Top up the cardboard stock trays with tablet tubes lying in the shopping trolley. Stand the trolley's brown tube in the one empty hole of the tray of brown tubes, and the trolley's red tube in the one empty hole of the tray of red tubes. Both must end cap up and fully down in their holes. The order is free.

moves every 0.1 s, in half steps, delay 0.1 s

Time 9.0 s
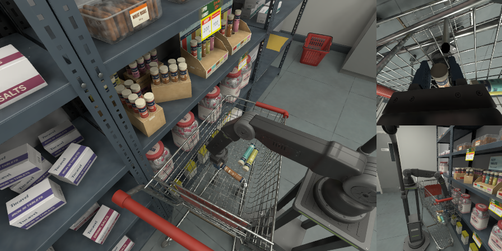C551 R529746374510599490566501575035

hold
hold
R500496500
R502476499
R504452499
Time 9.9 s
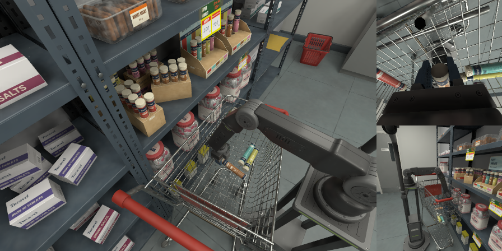C551 R531731374509599493566499575032

R510392496508504503500
R509392498510504505500
R506392498512504505500
R503392500512504505500
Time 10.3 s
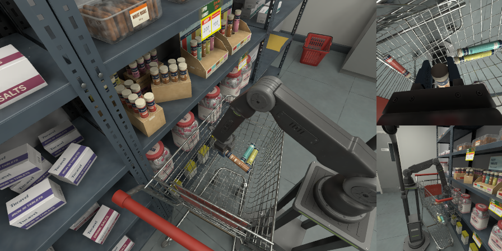C551 R533708373506600499568496573032

R500392500514504507500
R496394501514504509500
R491394502515504511500
R487392506518504511500
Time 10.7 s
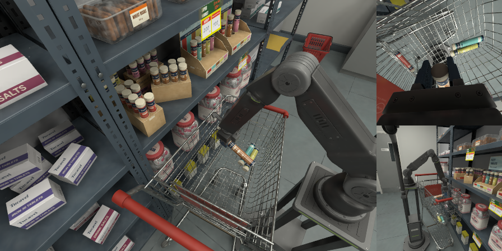C551 R533684373500600510571493570032

R480392507519504513500
R475394508519504515500
R468396512520502517500
R459398514520502520500
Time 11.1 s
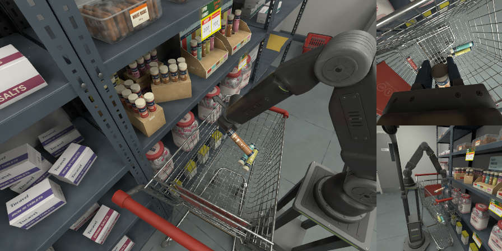C551 R529660374491597524574491567032

R452400515521502521500
R446402518521502521500
R438408520520502523500
R432412523518502521500
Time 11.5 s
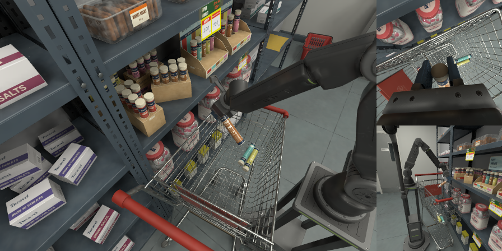C551 R518638378477589539576492564032

R426416522518502521500
R422420523518502521500
R419426526518502521500
R415432527517502520500
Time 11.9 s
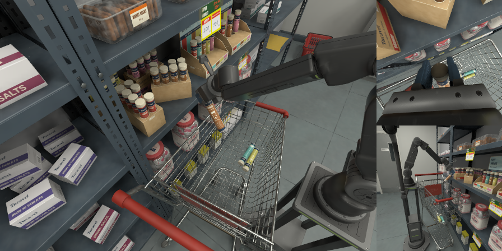C551 R503620383464578551578495562032

R413438526516502518500
R420442525516502518500
R433452521513502515500
R449466515511500512500
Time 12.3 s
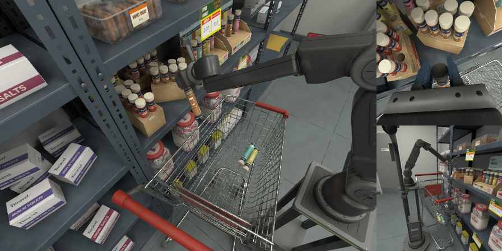C551 R484606388455565561580499560032

R473482508507500508500
R491494502
hold
hold
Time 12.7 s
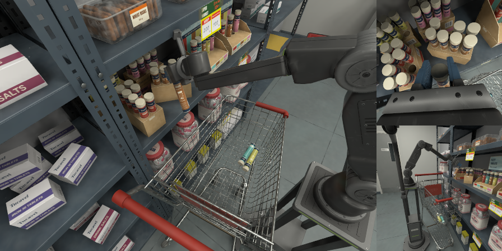C551 R477601390452559564580500560032

R511482506510510502500
R522464510521520506500
R524456509528522510500
R519454507529518515500
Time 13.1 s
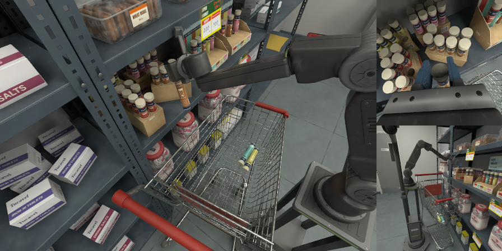C551 R480597392456553572584497554032

R517456504529516517500
R514458501530512519500
R509462498531510520500
R506464498530508522500
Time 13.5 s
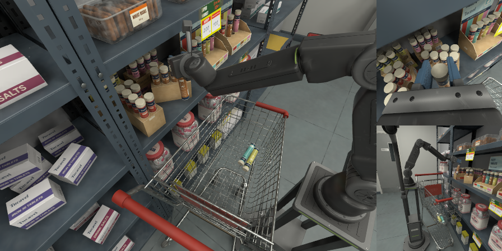C551 R483588392460530587590498543032

R503466495530504522500
R500468494530502522500
R496468495531500523500
R493472495531498523500
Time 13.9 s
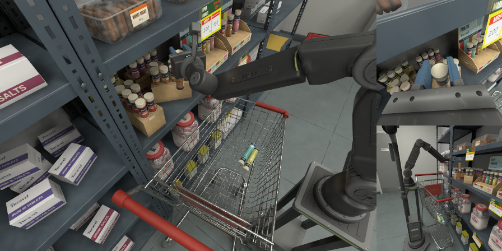C551 R484580391461503592592504539032

R492474499531496520500
R488476505531496520500
R485480513533498519500
R482486521533498516500
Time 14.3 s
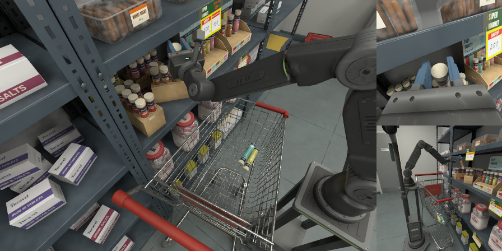C551 R482574391461475589590509543032

R479492534528498510500
R479498545522498504500
R480502544514498501500
R484504536506500498500
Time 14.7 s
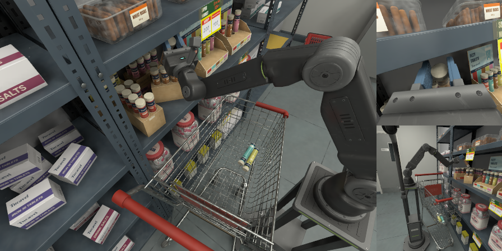C551 R478572398462454580589507546032

R485504532502500496500
R485506534498500494500
R487506533493500492500
R485508532491498492500
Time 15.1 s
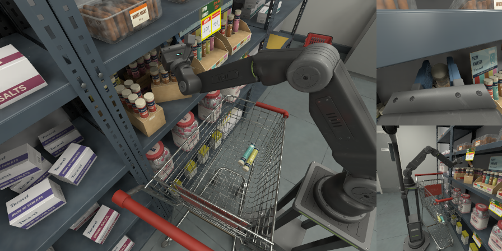C551 R474573406461453579589504546032

R485508532489498491500
R484512530486498491500
R484516530482496489500
R484520527481496487500
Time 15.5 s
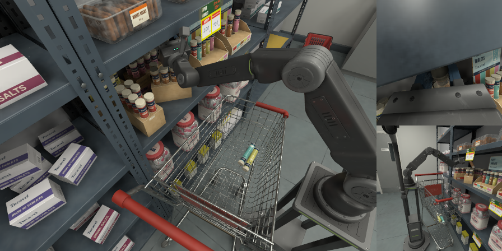C551 R471576413457463582588502547032

R486522526478494487500
R486526523475494487500
R489526518474494486500
R492526512473492487500
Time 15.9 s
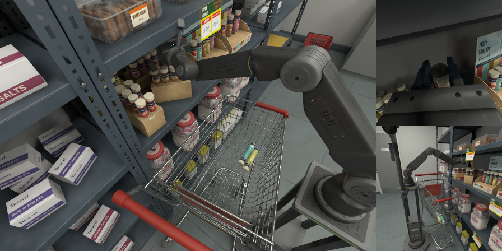C551 R468580419451481585587502550032

R495526510474492488500
R495524507476492491500
R497514503486494496500
R500504500496498498500
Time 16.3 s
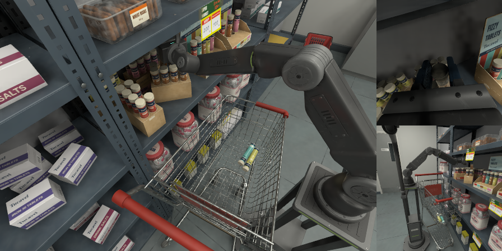C551 R466586421446503584584504554032

R500500500
hold
R500500500500500500509
R498502501
R500504503501502502500
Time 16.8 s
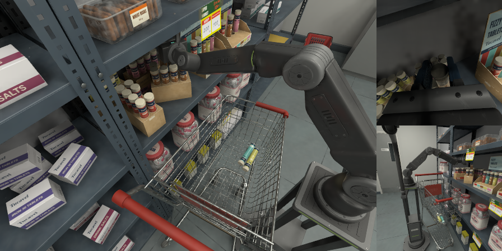C551 R466587421445505583583505555032

R500506503
R500508500
R503506497
R508504493
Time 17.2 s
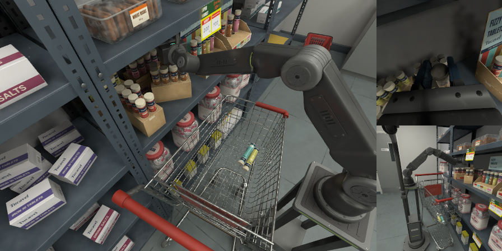C551 R466588422445504584584505554033

R509502495
R506504498
R500506500
R497506503499500498500
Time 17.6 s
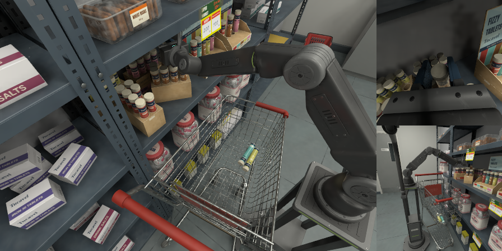C551 R467589421445504584584505554033

R494508502
R493508504499500498500
hold
R498502501
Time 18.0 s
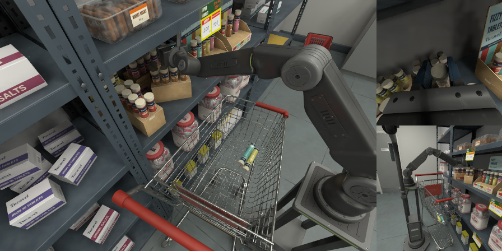C551 R466591421446505584584505554033

R500500500
hold
R500502500
R495508504498500494500
R488518508494498490500
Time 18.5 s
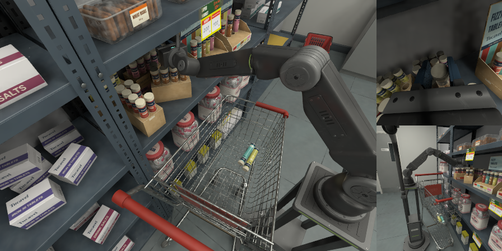C551 R466592422446506584584504554033

R484526509492498488500
R484534512492500488500
R488536508495500491500
R494534502496500495500
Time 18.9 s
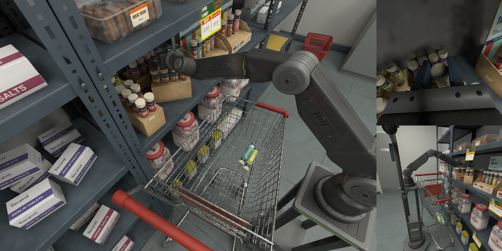C551 R463598424446515583584500555033

R499528498
R500526500500500500514
R500516500
hold
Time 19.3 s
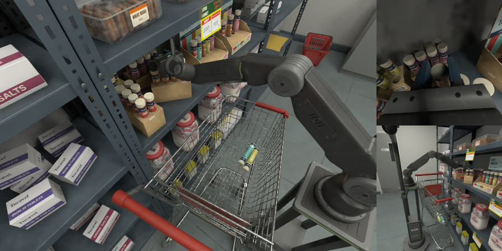C551 R462604424446517583584499555033

hold
hold
hold
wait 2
R513492481500500500491
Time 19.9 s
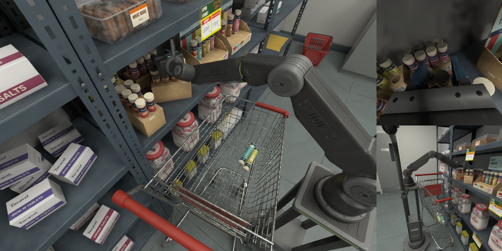C551 R462604424446517583584499555047

R528484459
R541476437498502501500
R550476424493506504500
R556482416483510507500
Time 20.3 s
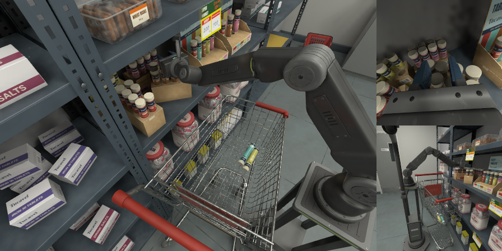C551 R469600414447517583584500554038

R561494415475514511500
R559506419469516514500
R555514423468516515500
R551522428468518512500
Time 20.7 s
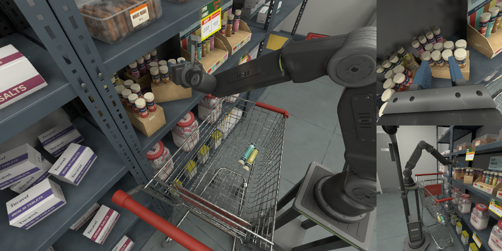C551 R482599396453528583588518544038

R550526432467518511500
R548530434467518511500
R547534435467520511500
R545536436465520509500
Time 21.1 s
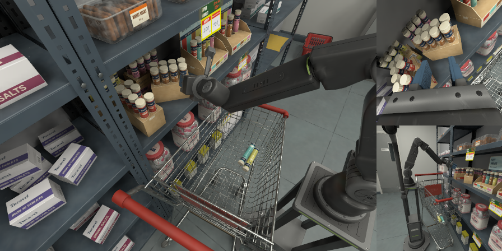C551 R492605381460544580590534526038

R544538438465518509500
R544540440465518509500
R542542442466520506500
R539542442467520505500
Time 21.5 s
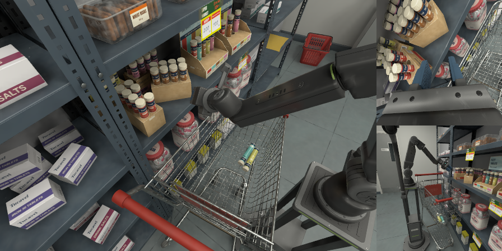C551 R502613367467561572590544503038

R539544444467520505500
R536546447467520505500
R534548448466520503500
R534548448467522502500
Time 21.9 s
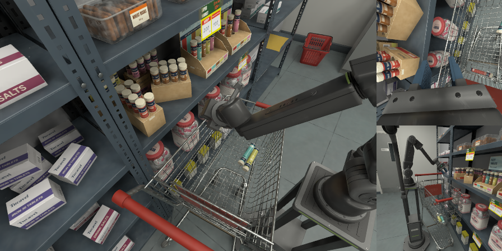C551 R510623355475577559587545478038

R533550450469522501500
R531552454469522501500
R530554455467522499500
R528554456469524498500
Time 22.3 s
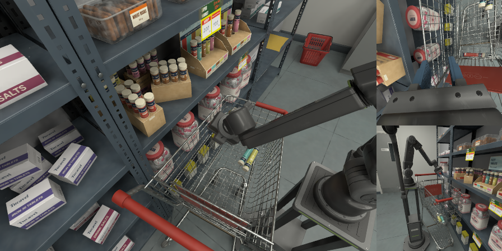C551 R517634345482589543580538454038

R528556456469524498500
R527558458470524497500
R524558460471524494500
R521560463471526494500
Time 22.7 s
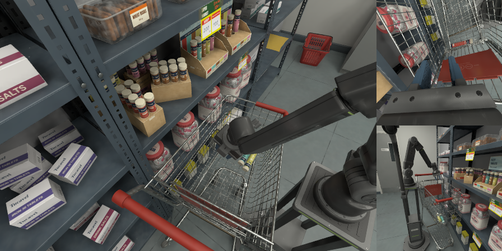C551 R523646335490597524571524433038

R519560464472526495500
R521562466473528494500
R519564467475528493500
R516566470475530493500
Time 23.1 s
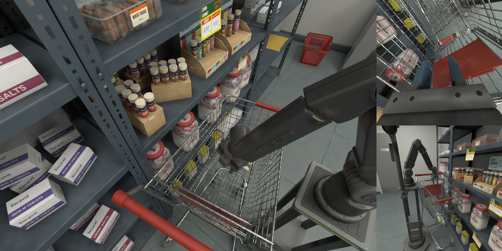C551 R528660328498600505556505417038

R515568471475530493500
R514568474478530493500
R513570475478530493500
R509570476478532493500
